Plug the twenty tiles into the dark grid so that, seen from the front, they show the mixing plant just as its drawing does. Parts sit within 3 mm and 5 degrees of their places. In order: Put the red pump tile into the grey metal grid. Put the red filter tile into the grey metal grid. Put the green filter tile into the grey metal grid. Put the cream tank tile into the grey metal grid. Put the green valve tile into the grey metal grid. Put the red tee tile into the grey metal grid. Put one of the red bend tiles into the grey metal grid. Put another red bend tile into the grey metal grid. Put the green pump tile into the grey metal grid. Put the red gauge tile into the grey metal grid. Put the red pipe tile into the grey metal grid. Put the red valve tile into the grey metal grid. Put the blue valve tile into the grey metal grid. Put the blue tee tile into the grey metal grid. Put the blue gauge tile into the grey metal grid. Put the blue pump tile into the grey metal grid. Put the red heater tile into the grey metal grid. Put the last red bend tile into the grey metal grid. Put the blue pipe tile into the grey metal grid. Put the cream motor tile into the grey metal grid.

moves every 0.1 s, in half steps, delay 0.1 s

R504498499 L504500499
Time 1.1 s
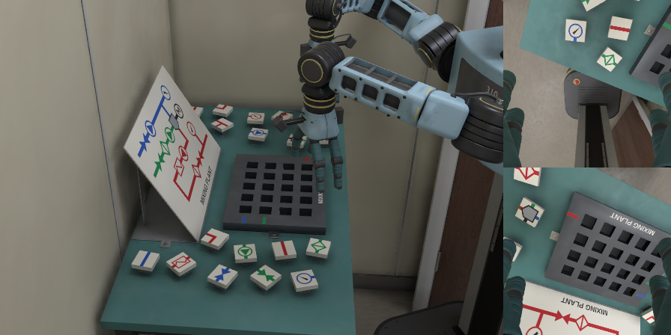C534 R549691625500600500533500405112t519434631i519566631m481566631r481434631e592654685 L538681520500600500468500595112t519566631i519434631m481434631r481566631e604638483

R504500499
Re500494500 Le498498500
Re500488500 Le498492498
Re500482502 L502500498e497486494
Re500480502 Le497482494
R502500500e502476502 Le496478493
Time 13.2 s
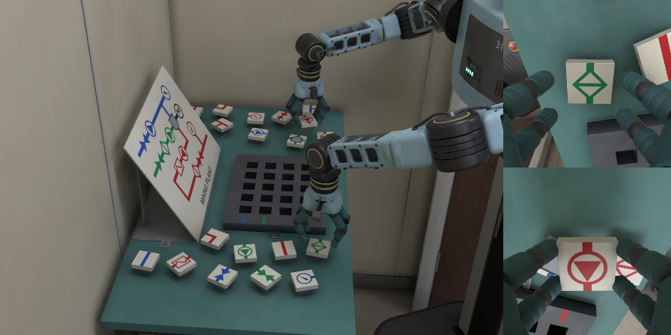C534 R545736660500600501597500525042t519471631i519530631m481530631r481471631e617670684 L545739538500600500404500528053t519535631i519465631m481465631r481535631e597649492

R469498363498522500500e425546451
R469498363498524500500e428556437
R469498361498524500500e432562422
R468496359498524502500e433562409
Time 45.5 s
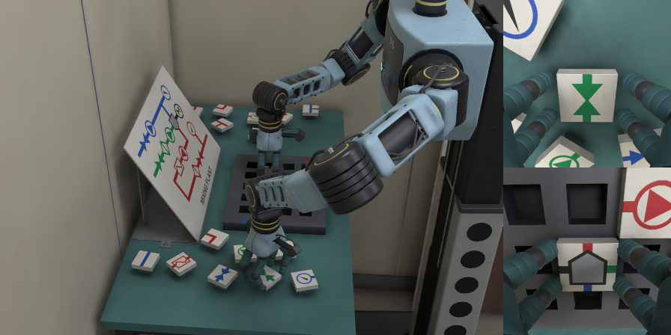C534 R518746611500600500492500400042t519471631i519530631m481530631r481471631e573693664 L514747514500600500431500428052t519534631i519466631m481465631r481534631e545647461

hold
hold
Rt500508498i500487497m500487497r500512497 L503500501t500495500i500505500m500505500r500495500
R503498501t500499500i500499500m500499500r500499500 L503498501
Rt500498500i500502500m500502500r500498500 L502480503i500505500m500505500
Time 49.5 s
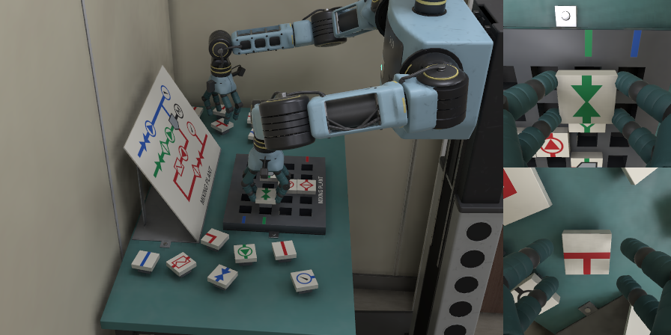C534 R484740679500600500572500431054t519465631i519535631m481535631r481466631e560673677 L515736573500600500400500508042t519529630i519470631m481470631r481529631e524647505

R502502496 L502508499
R499514494 L501522502
R499524494500502500500 L501532502
R499530494 L500534500
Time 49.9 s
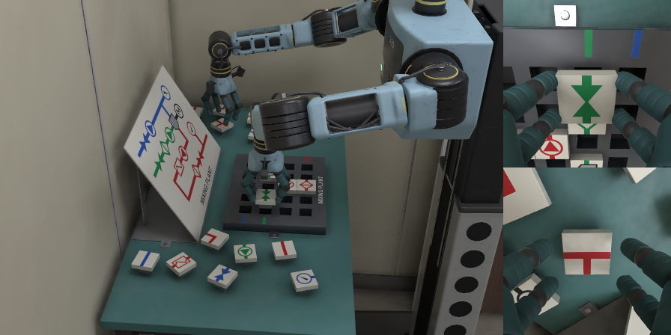C534 R483741679500600500572500431054t519465631i519535631m481535631r481466631e559673677 L515738574500600500400500508042t519529630i519470631m481470631r481529631e524648506

R501530497 L502534499
R502524496 L502534499
R503516498 L503528498
L502516496
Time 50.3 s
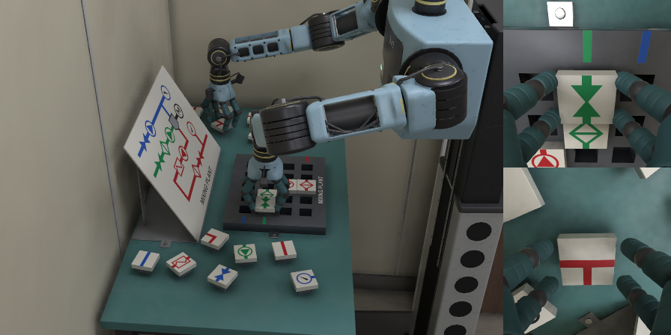C534 R483746678500600500572500430054t519465631i519535631m481535631r481466631e558674675 L515744574500600500400500508042t519529630i519470631m481470631r481529631e524652508

L502506496
hold
R502498499
hold
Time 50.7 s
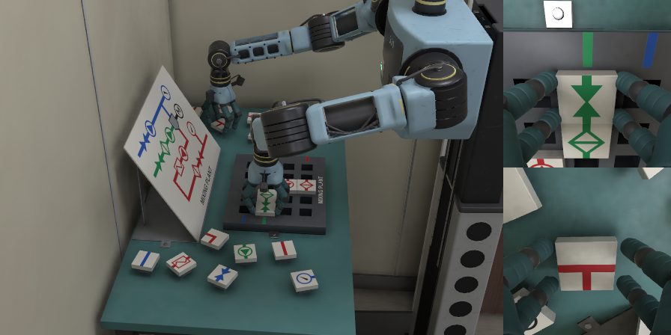C534 R483748679500600500572500430054t519465631i519535631m481535631r481466631e558675674 L515746574500600500400500508042t519529630i519470631m481470631r481529631e525653508

hold
Rt500505500i500495500m500495500r500505501 Lt500489497i500519495m500519495r500482495
R502496496 L502498496t500496499i500507499m500506499r500494499
R504478495t500505500i500495500m500495500 Lt500501500i500499500m500499500r500501500
R510458489t500506500i500495500m500495500r500505500 L501494497t500503500i500497500m500497500r500503500
R534440471500506500500t500504499i500494499m500494499r500506499 L500478496t500504500i500496500m500496500r500504500
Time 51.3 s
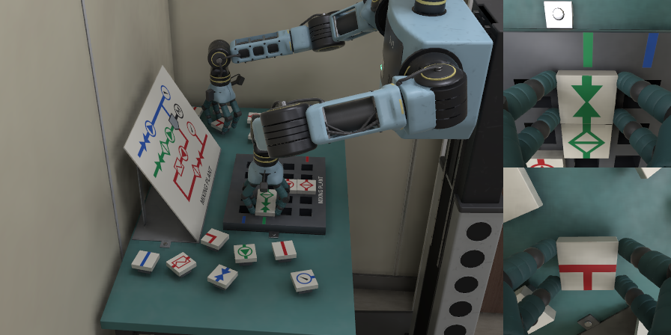C534 R483746678500600500572500430046t519469632i519532631m481532631r481469632e558675675 L515746574500600500400500508046t518531630i519469631m481469631r481531631e525653508

R559434446500514500500t500510497i500484496m500484496r500516496 L494460490
R587446420500526500500t500515495i500475492m500475492r500524492 L481454476500494500500
R608464403499534498500t500517495i500474492m500474492r500526492 L466460462500486500500r500502500
R618482393499546498500t500516496r500525492e571498530 L452472450500468500500
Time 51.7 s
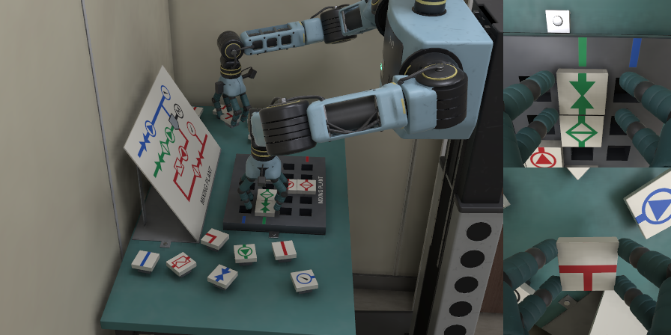C534 R493736669499600501564502424043t519471631i519530631m481530631r481471631e567672682 L513740572500600500400500506052t518534630i519466631m481466631r481534631e524650505

R622492388498554497500 L444482445500450500500t500501501
R624498387498560497500 L442492441500426500500
R624500387496562498500 L443496443500410500500
R624500387496562498500 L445498442501398502500
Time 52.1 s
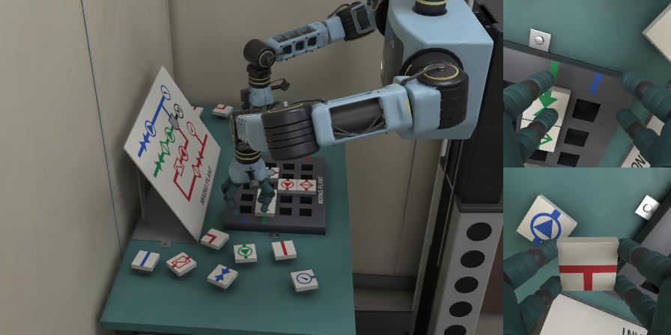C534 R513735650499600501537502407042t519471631i519530631m481530631r481471631e579672687 L503737563500600500403500474053t518535631i519466631m481466631r481535631e525648498

R622500388496558498500 L445500442500396500500e507498473
R616500394499552498500 L444502440500406500500
R607502402499544498500 L443504443500420500500
R586504421499532498500 L450510448500442500500
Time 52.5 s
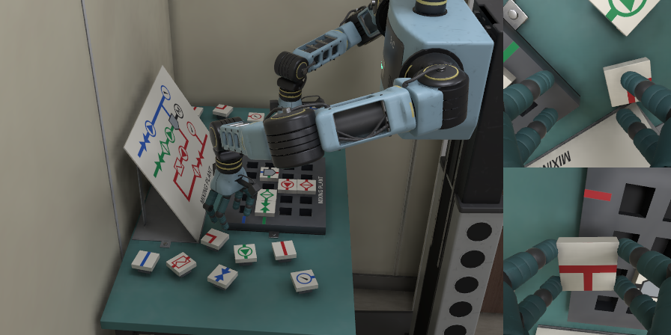C534 R533735631499600501505501400042t519471631i519530631m481530631r481471631e586674686 L493738553500600500434501425053t518535631i519466631m481466631r481535631e526648493

R565506441499522498500 L460516456499462503500
R537504464 L474512471499480503500
R519502484
hold
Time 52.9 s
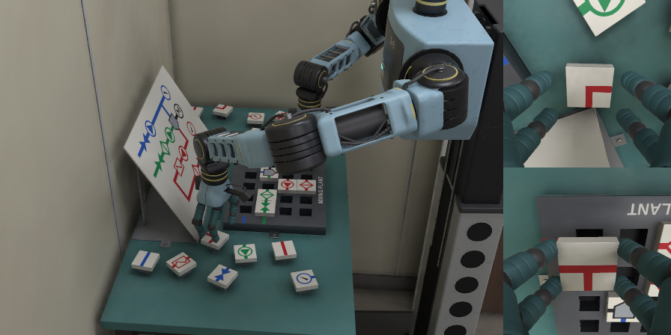C534 R543736622500600501492501400042t519471631i519530631m481530631r481471631e589680683 L486740546500600500453500412053t518535631i519466631m481466631r481535631e527650491

R503500498497500499500 L502500499500500500500
hold
hold
hold
